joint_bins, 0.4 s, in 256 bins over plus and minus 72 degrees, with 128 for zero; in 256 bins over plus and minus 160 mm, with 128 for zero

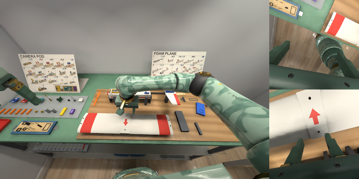R joints 83 15 -91 99 110 -106 -50, 419 -12 103, -1 1 -100, 20 98 0, 50. L joints 138 74 -109 122 154 -126 93, 365 342 330, 0 0 -100, 0 -100 0, 110. Torso joints 328. Base. Head -8 46. Camera 150 -10 565, 69 -10 -72, -14 -99 0

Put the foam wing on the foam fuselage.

127 125 128 126 127 128 125 116 128 128 128 128 128 128 128 255 128 128 128 128 128 128
